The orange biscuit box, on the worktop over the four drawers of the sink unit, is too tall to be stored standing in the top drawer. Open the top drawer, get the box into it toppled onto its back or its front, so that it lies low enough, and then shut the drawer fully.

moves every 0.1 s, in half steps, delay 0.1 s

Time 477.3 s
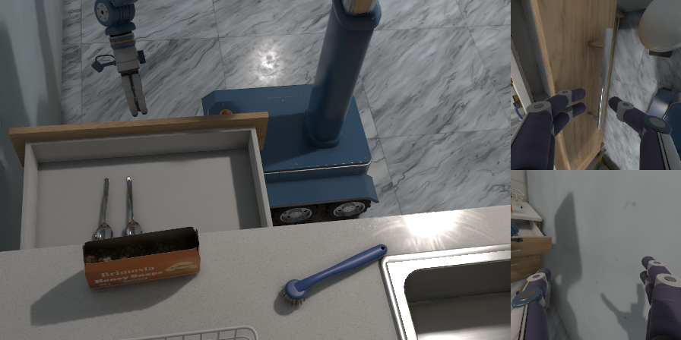C558 R411740607438522425423463552126t500425646i512574647m488574647e512675675 L458804479523573436489567573029t500525645i512478646m488478646e493692521

L474408466500500509500
L479412445502502508500
L483420432505504509500
L485426424506504510500
L487432415507506512500
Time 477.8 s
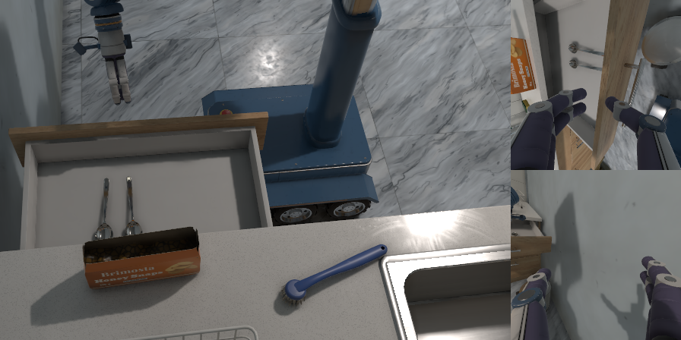C558 R411740607438522425423463552126t500425646i512574647m488574647e512676675 L451782464515578439485563576027t500522646i512479646m488479646e501675508

L489436410510508513500t500504500i500496500m500496500
L492440408510508513500
L496444406510508515500t500505500i500494500m500495500
L501446403513508516500t500506500i500494500m500494500
L505446401513506516500t500505500i500495500m500495500
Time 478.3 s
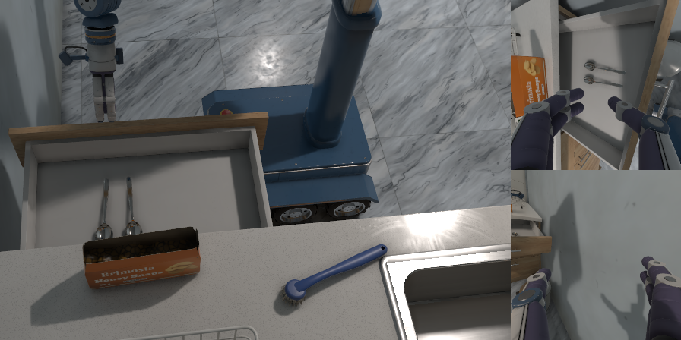C558 R411740607438522425423463552126t500425646i512574647m488574647e512676675 L448767440500586448484551585038t500528646i512473646m488473646e517666480

L510450398514506517500t500508500i500493500m500492500
L516454397516506516500t500505500m500495500
L522456396516506516500t500509500i500491500m500491500
L529460399517506518500t500505500i500495500m500495500
L537464397518506520500t500509500i500490500m500490500
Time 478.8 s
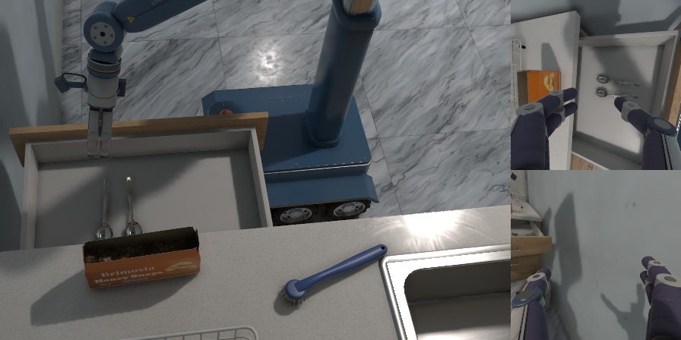C558 R411740607438522425423463552126t500425646i512574647m488574647e512676675 L449755413483592464483533593058t500538646i512463646m488463646e538671455

L544470398521504521500t500505500i500495500m500495500
L549476402522506522500t500510500i500490500m500490500
L553480406522508527500t500505500i500495500m500495500
L557486418520508528500t500506500i500493500m500493500
L558492427518508529500
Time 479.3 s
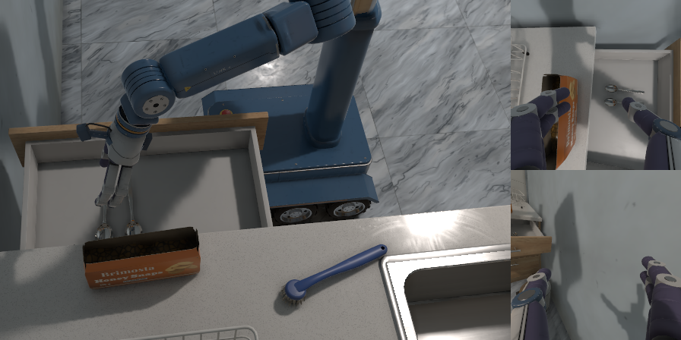C558 R411740607438522425423463552126t500425646i512574647m488574647e512675675 L459750387459590486485509598077t500548646i512454647m488453647e556687439

L559500433517508530500
L558506440515508531500
L557512450513506532500
L554516461510504531500
L545514475506502524500
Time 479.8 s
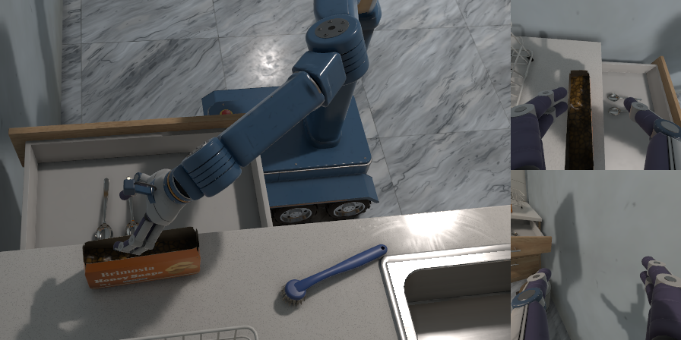C558 R411740607438522425423463552126t500425646i512574647m488574647e512675675 L469753370434575502492491599082t500550646i512451647m488451647e563703432

L538510486503502517500
L525504500
L517498511499500503500
hold
hold
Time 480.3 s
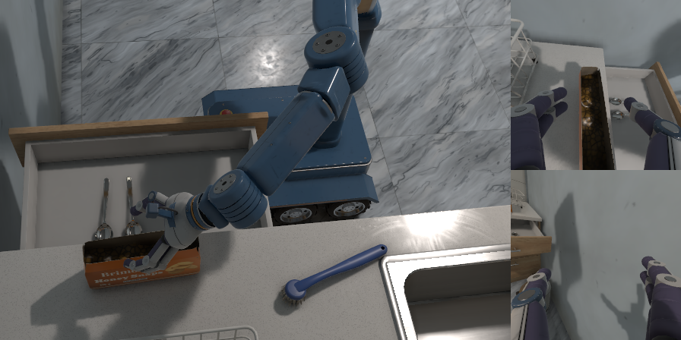C558 R411740607438522425423463552126t500425646i512574647m488574647e512675675 L472755366428570504494489599082t500550646i512451647m488451647e563706431

L513494516
hold
L513504516t500495500i500505500m500505500
L516520512500498500500
L517534511i500505500m500505500
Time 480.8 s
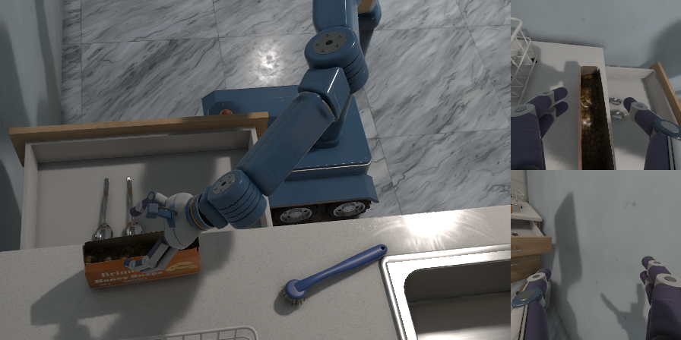C558 R411740607438522425423463552126t500425646i512574647m488574647e512675675 L472757366429570503494489599076t500547646i512454647m488454647e563707431

L518542508i500501500m500501500
L517544509500498500500i500501500m500502500
L513536511i500503500m500503500
L512526514t500496500i500506500m500506500
L514518513i500505500
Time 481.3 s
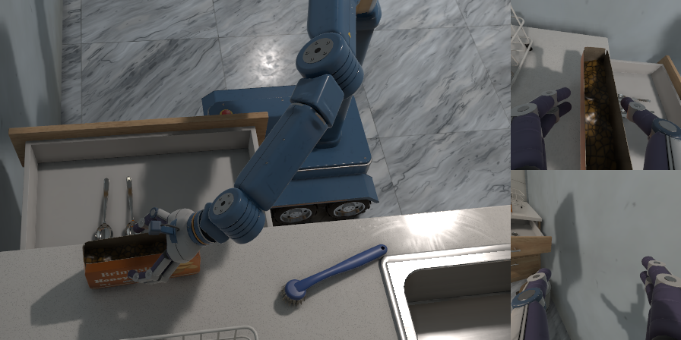C558 R411740607438522425423463552126t500425646i512574647m488574647e512675675 L473769365429570503493488599069t500544646i512458647m488458647e560710431

L514508513t500496500i500505500m500505500
Lt500496500i500505500m500505500
L512492514t500495500i500505500m500505500
Lt500500499i500505500m500505500
Li500505500m500505500
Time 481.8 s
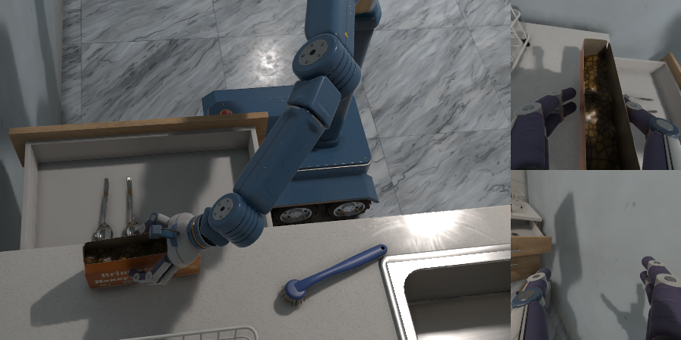C558 R411740607438522425423463552126t500425646i512574647m488574647e512675675 L473772365429570503493488599057t500539646i512465647m488465647e559710431

Li500505500m500505500
Li500505500m500505500
Li500505500m500505500
Lt500499501i500501500m500501500
Lt500493500i500503499m500503499
Lt500489499i500505499m500505499
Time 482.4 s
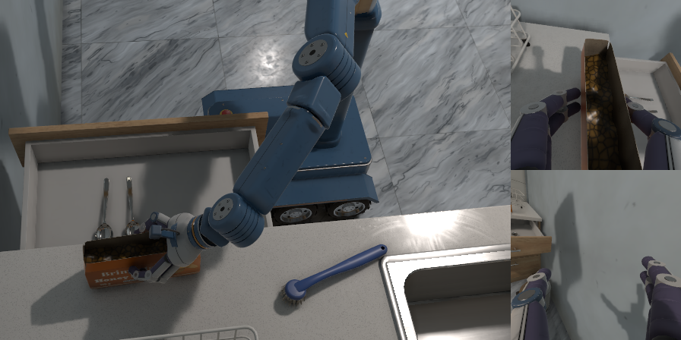C558 R411740607438522425423463552126t500425646i512574647m488574647e512675675 L473772365429570503493488599053t500540646i512470647m488470647e559710431

Lt500488498i500508498m500508498
hold
Lt500488498i500510498m500510498
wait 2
L515468515
L515448519500502500500
L520450537498516501500
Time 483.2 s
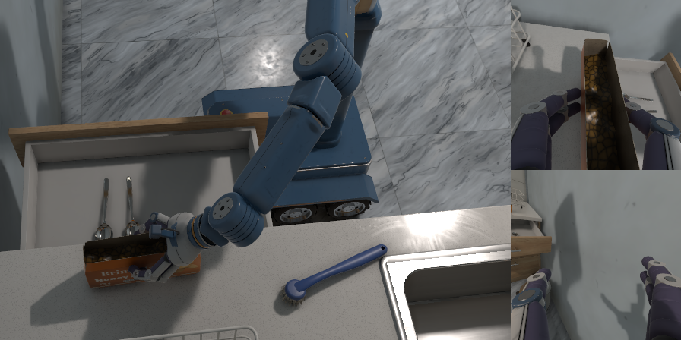C558 R411740607438523425423463552126t500425646i512574647m488574647e512675675 L473769365429570503493488599050t500538645i512471646m488471646e561709431

L527464553497530499500
L530474559496536497500
L533480559495538498500
L535484558495538498500
L537484557495538498500
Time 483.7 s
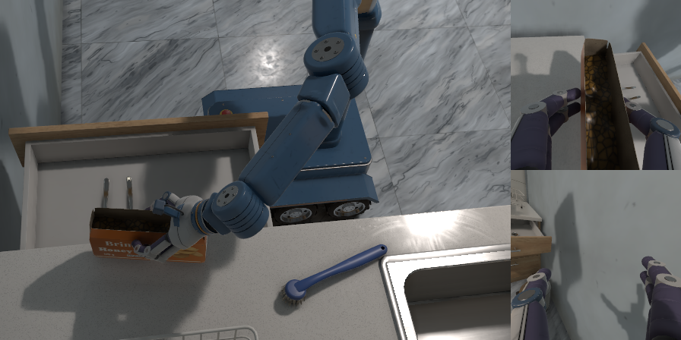C558 R411740607438522425423463552126t500425646i512574647m488574647e512675675 L477763375433571521521491597050t500538645i512471646m488471646e564709431

L537482555495538498500
L536484553493538499500
L535486551493538499500
L536488549493538499500
L535488547493536499500
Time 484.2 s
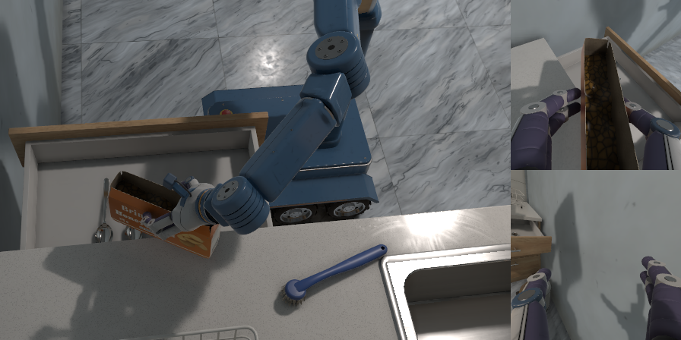C558 R411740607438522425423463552126t500425646i512574647m488574647e512675675 L483761386445574539554497584050t500538645i512471646m488471646e564708431

L535488547491538500500
L536486544491538500500
L535488542494538501500
L532490542494536501500
L531490543494536501500
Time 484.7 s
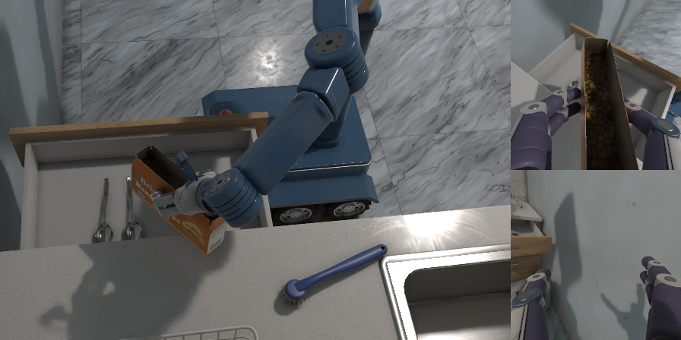C558 R411740607438522425423463552126t500425646i512574647m488574647e512675675 L489760395461577550581503559050t500538645i512471646m488471646e562705432

L531488540494536501500
L530490538494538501500
L529490536497538502500
L528492537497538502500
L527492536497538502500
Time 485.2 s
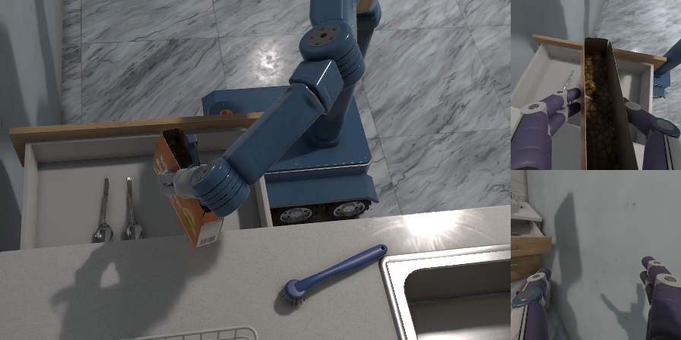C558 R411740607438522425423463552126t500425646i512574647m488574647e512675675 L493759402479579558596507527050t500538645i512471646m488471646e559702433

L526492534497536502500
L526494534497536502500
L525494532498538501500
L524494530498538501500
L521496530498536501500
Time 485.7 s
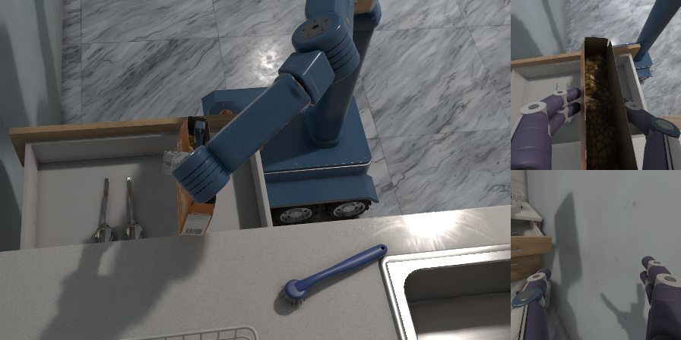C558 R412740607438522425423463552126t500425646i512574647m488574647e512675675 L497759409499580559599509491050t500538645i512471646m488471646e555698434

L521498530501536502500
L522498527503538501500
L521500525502536499500
L519500526500536500500
L519500526502538499500
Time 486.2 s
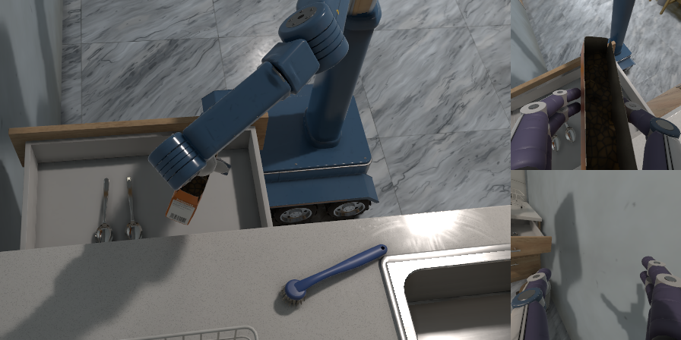C558 R411740607438522425423463552126t500425646i512574647m488574647e512675675 L499760414519580557589510456050t500538645i512471646m488471646e550695436

L520500523502538499500
L519502522503536498500
L520502519503536498500
L517504518503536498500
L517504518503536498500
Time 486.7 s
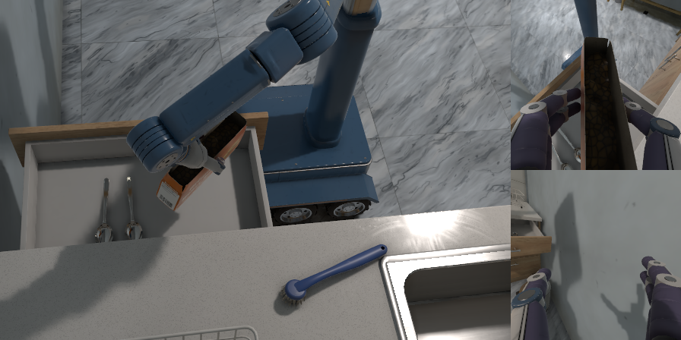C558 R411740607438522425423463552126t500425646i512574647m488574647e512675675 L501762419539578548568511428049t500538645i512471646m488471646e544692439

L519504517505536497500
L519504514505538497500
L517506514505538497500
L516506512506536494500
L516506512506536494500
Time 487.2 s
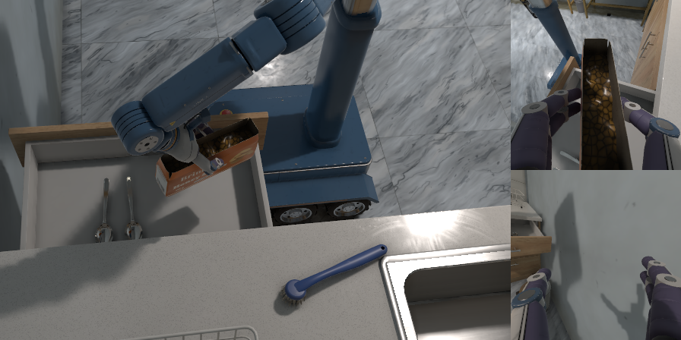C558 R411740607438522425423463552126t500425646i512574647m488574647e512675675 L503765422556575534538514408048t500537645i512473646m488471646e538690442

L515506510506536494500
L516506507506534494500
L516506507506536494500
L515506506508536493500
L515506506508536493500
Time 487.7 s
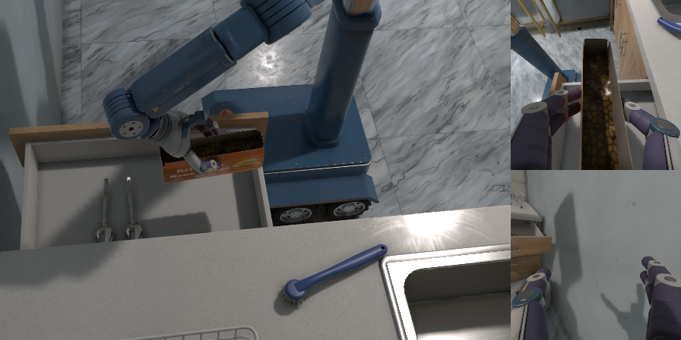C558 R411740607438522425423463552126t500425646i512574647m488574647e512675675 L505769424569570517505518402048t500537645i512473646m488471646e533688446

L514508504508536493500
L511508503507536492500
L511508503507536492500
L510508501508536493500
L509508500508536493500
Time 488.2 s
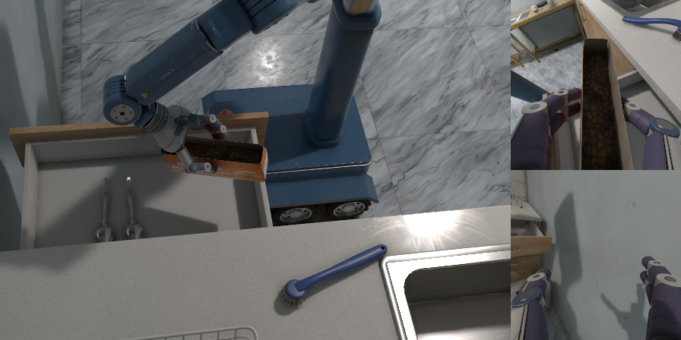C558 R411740607438522425423463552126t500425646i512574647m488574647e512675675 L506772424576564495472527408048t500537645i512473646m488471646e528686450

L507510501509534491500
L507510501509534491500
L506510499509536491500
L504510500509536491500
L505512502509534491500
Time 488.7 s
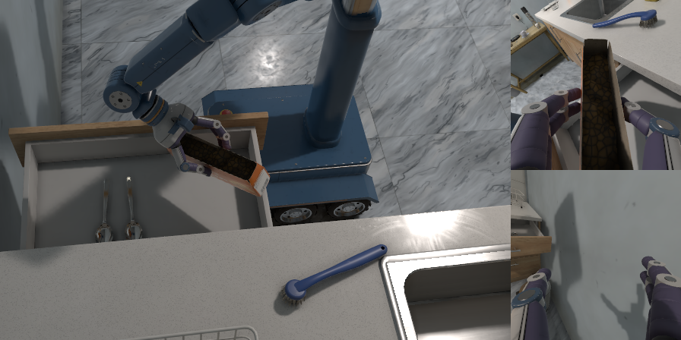C558 R411740607438522425423463552126t500425646i512574647m488574647e512675675 L506776424576559474445537425048t500537645i512473646m488471646e523685454

L504514500509534491500
L503516501510536490500
L501516502510534490500
L501518502510534490500
L502520503511534487500
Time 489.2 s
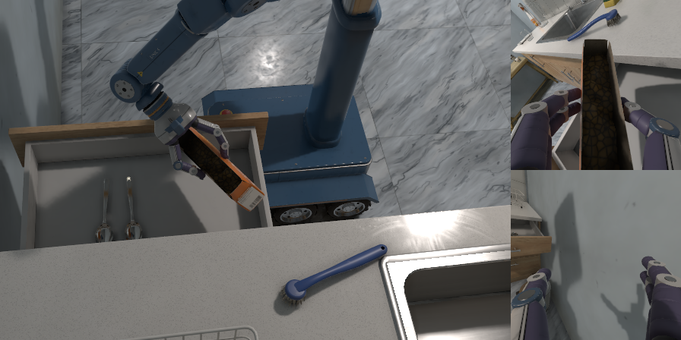C558 R411740607438522425423463552126t500425646i512574647m488574647e512675675 L504782423569556454428549450048t500537645i512473646m488472646e518685458

L502524503511536487500
L502530503512534489500t500488498i500506499m500509498
L505536504514532488500
L508542507513530486500
L511550508513528486500
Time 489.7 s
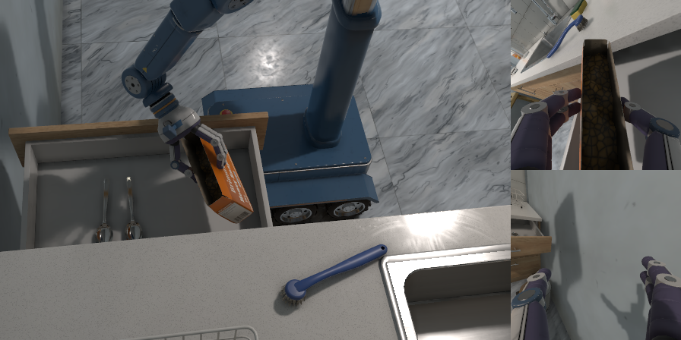C558 R411740607438522425423463552126t500425646i512574647m488574647e512675675 L503791425559554440424562481048t500537645i512472646m488472646e512688461

L515550506512520489500
L517540502507510492500
L515520498503504496500
hold
hold
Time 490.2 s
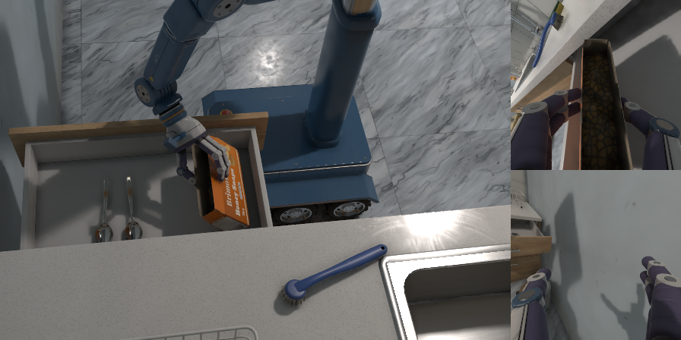C558 R411740607438523425423463552126t500425646i512574647m488574647e512675675 L505802425555554436428569496048t500537645i512472646m488472646e508694463

hold
hold
hold
hold
L511492499
hold
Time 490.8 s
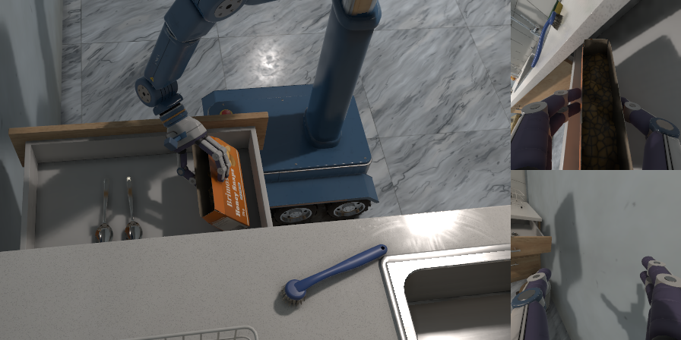C558 R411740607438522425423463552126t500425646i512574647m488574647e512675675 L505802426555554436427569496048t500537645i512472646m488472646e509694462

hold
hold
L506498499
L506506499501500497500
L508514498
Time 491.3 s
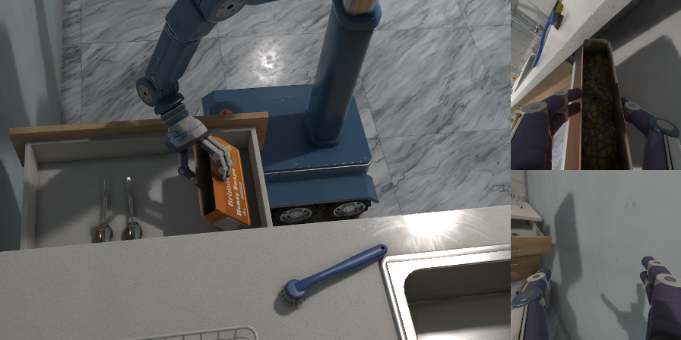C558 R411740607438522425423463552126t500425646i512574647m488574647e512675675 L506802426555554436427569496048t500537645i512472646m488472646e509694462

L507518496
L507518496500502500500
L506516499
L506512499t500491499i500505499m500507499
L505506497t500497500i500502500m500502500
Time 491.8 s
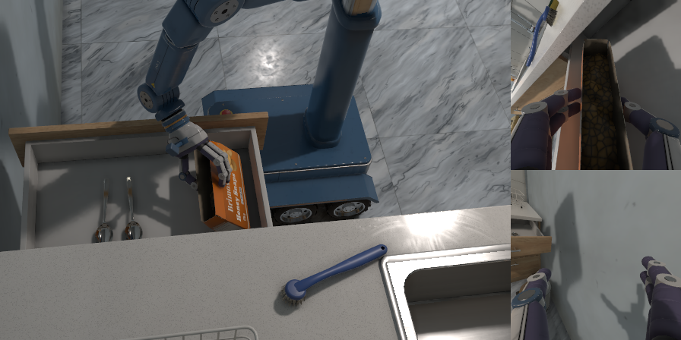C558 R411740607438522425423463552126t500425646i512574647m488574647e512675675 L506807425555554436428569497048t500537645i512472646m488471646e506699463

L503500498t500501500i500499500m500499500
L503498498t500504500i500497500m500497500
L503498496t500501500i500499500m500500499
L501498497t500502500i500498500m500499500
L501496497t500506500i500492500m500492500
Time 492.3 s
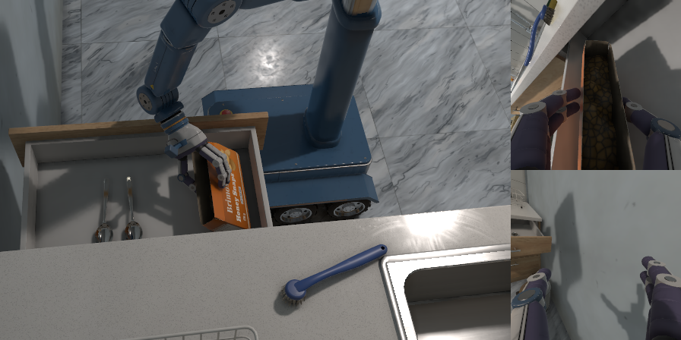C558 R411740607438522425423463552126t500425646i512574647m488574647e512675675 L505808425555554436428569497053t500540645i512470647m488469646e505699464

L501496497t500520500i500478500m500479500
L499498498t500512501i500491500m500491500
L499498498t500514500i500485500m500486500
L499498498t500507499i500492500m500493500
L496498497t500519497i500481499m500481499
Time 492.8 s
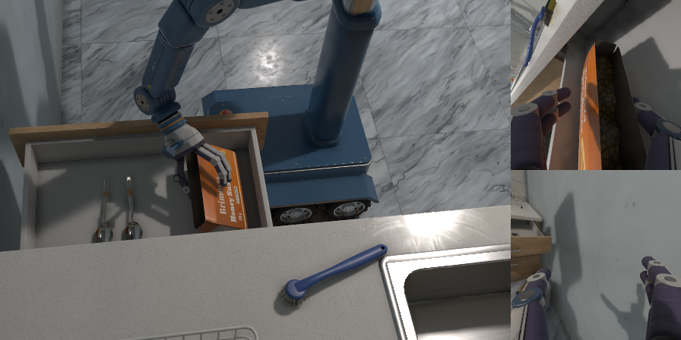C558 R411740607438522425423463552126t500425646i512574647m488574647e512675675 L503808425555554436428569497089t500558646i512453647m488452647e504700465

L494498497t500522497i500476500m500476500
L492498498t500515499
L494498497t500505500i500489499
L494498497t500498501
L494500497t500496502
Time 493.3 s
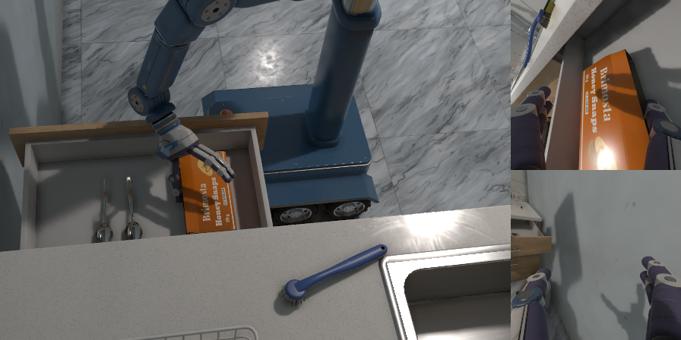C558 R411740607438522425423463552126t500425646i512574647m488574647e512675675 L500809424555554436428569497126t500579644i512427647m488426647e503701467

hold
hold
hold
L502472499
L496448500
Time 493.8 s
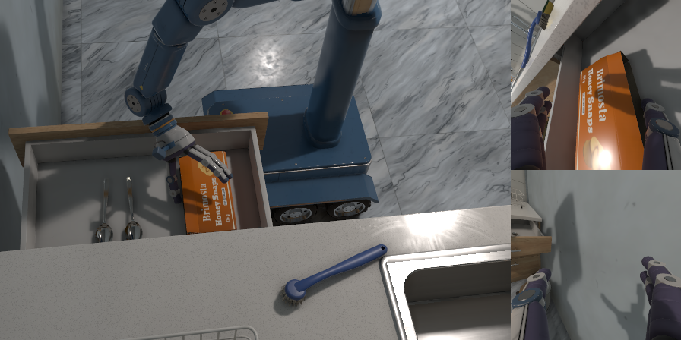C558 R411740607438522425423463552126t500425646i512574647m488574647e512675675 L499809424555554436428569497126t500575646i512426646m488426647e503700467

L483434511499498507500
L470430528498498517500
L455434543495496524500
L443440557491494530500
L441452567488494532500
